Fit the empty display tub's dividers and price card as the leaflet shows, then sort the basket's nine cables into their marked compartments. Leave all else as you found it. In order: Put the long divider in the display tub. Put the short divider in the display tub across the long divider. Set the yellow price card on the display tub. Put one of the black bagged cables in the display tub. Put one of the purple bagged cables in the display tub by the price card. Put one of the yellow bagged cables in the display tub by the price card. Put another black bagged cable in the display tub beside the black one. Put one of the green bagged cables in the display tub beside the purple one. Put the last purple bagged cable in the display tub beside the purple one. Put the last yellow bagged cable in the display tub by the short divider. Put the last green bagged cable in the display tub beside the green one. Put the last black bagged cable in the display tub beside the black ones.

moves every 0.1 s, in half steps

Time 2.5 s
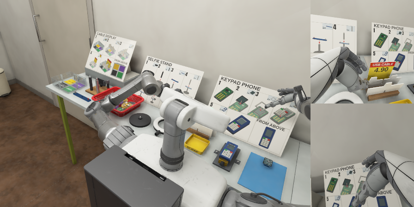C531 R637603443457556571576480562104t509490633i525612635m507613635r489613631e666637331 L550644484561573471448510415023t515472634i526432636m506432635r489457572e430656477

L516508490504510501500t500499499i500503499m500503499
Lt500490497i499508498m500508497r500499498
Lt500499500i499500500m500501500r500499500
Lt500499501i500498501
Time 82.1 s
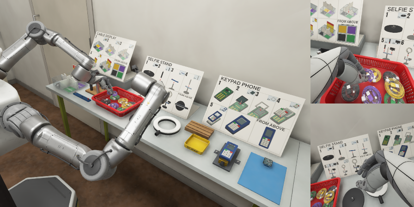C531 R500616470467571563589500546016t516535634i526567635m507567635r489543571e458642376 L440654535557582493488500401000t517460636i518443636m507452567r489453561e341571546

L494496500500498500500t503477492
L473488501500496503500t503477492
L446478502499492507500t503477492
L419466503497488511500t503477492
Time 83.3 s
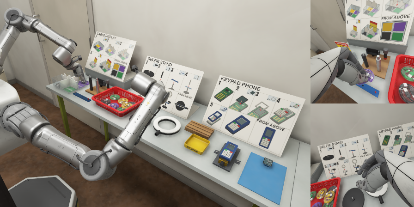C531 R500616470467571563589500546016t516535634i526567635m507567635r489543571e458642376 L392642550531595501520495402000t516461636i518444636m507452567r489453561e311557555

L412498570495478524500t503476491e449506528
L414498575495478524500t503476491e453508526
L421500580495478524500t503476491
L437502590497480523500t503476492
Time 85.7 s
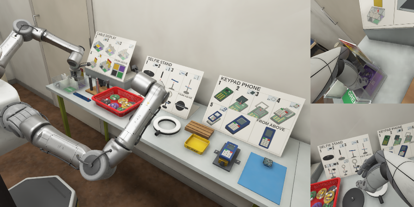C531 R500616470467571563589500546016t516535634i526567635m507567635r489543571e458642376 L369666593500600500548500412010t515468634i516431635m507454579r489457571e305575572

Lt500501500i500499500
hold
L497496500t500501500i500499500m500500501
L497474500t499504500i499496500
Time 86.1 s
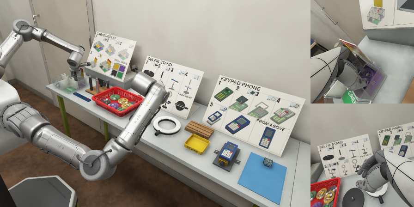C531 R500616470467571563589500546016t516535634i526567635m507567635r489543571e458642376 L369666593500600500548500412012t515469634i517429635m507453580r489457571e305575572

L497444500t499507500i500493500
L499416493i500494500
L499400484500500497500
L508416453501506493500e486456472
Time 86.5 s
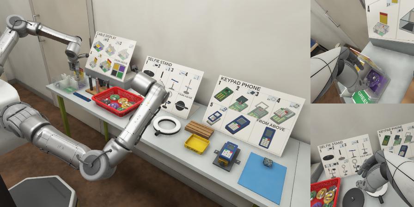C531 R500616470467571563589500546016t516535634i526567635m507567635r489543571e458642376 L369649590502600500547499412021t514475634i517423635m507453580r489457571e300568569

L518446418503510489500e499460467
L531472397503514486500e516470470
L545482397502516484500e529478472
L560488407503516483500
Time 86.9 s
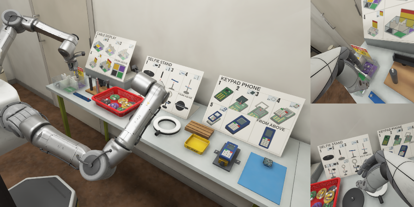C531 R500616470467571563589500546016t516535634i526567635m507567635r489543571e458642376 L377643570512599502538497407021t514476634i517423635m507453580r489457571e301561562

L572492416502516482500
L580496422503518480500
L583498427503518480500e561498471
L586500430503518480500e563500467
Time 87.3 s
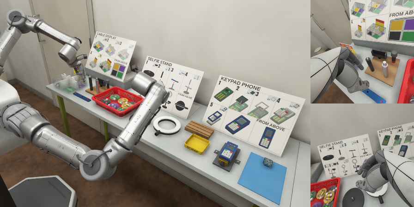C531 R501617470467571563589500546016t516535634i526567635m507567635r489543571e458642376 L393642556523597503527496404021t514476634i517423635m507453580r489457571e313559556

L588500430502518479500e563504467
L590504435502520479500e564510468
L593508440504520479500
L595516446504518479500
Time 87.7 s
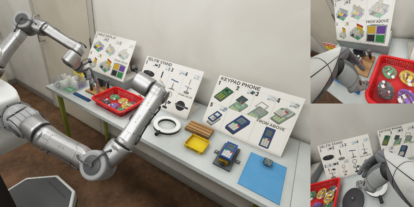C531 R500616470467571563589500546016t516535634i526567635m507567635r489543571e458641376 L415643541538593501512496401021t514476634i517423635m507453580r489457571e326560549

L597520450502518479500
L597524456502518479500
L599526459504518479500
L601528460504516479500
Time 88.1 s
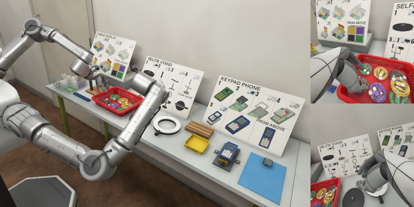C531 R500616470467571563589500546016t516535634i526567635m507567635r489543571e458641376 L436648532549587497499497400021t514476634i517423635m507453580r489457571e340567543

L598528460503516480500e567544463
L587524466502514482500
L570518474503512483500
L540510486503508489500
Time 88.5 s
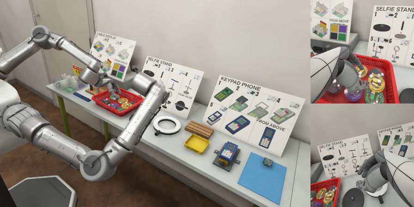C531 R501617470467571563589500546016t516535634i526567635m507567635r489543571e458641376 L454653524558581494490499401021t514476634i517423635m507453580r489457571e351574536

L513504496
hold
hold
hold
hold
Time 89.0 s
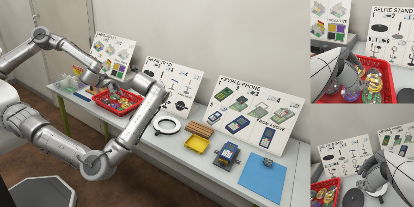C531 R500616470467571563589500546016t516535634i526567635m507567635r489543571e458641376 L454654524559581494489500401021t514476634i517423635m507453580r489457571e352575535

hold
L499496501
hold
hold
hold
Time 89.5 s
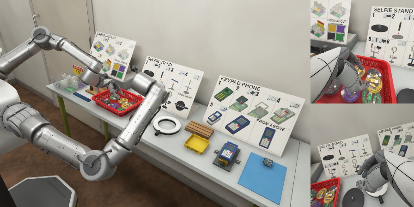C531 R500616470467571563589500546016t516535634i526567635m507567635r489543571e458641376 L455653525559581494489500401021t514476634i517423635m507453580r489457571e352575535

L514514495
L533532488
L545552484
L545560484e545578492
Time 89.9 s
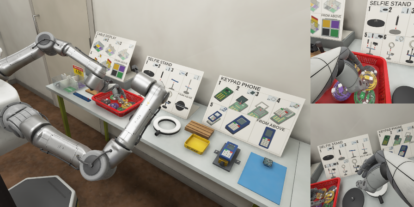C531 R501617470467571563589500546016t516535634i526567635m507567635r489543571e458641376 L462661522558581494489500401021t514476634i517423635m507453580r489457571e358582532

L528556489e535582510
L509544497e520564517
L499522501e508534511
hold
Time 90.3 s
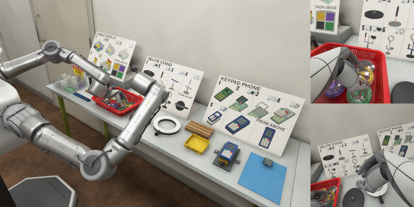C531 R500616470467571563589500546016t516535634i526567635m507567635r489543571e458641376 L465669522559581494489500401021t514475634i517423635m507453580r489457571e362593535

hold
Li499499500
Lt500499500i499501500
Lt501495500i500504500
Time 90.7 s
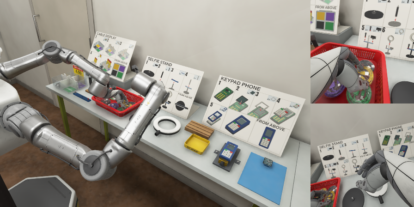C531 R500617470467571563589500546016t516535634i526567635m507567635r489543571e458641376 L465669521559581494489500401020t514474634i516424635m507453580r489457571e362594535

hold
Li500505500
Lt501496500i500505500
Li500505500
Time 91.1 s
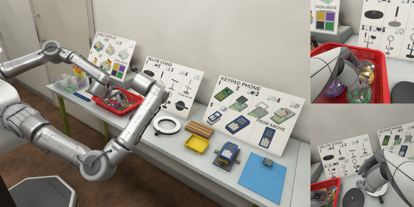C531 R500616470467571563589500546016t516535634i526567635m507567635r489543571e458641376 L465669521559581494489500401014t515470634i517428636m507453580r489457571e362594535

Lt501496500i500506500
Lt501496500i500506500
Lt501496500i501507500
Lt501495500i501508499
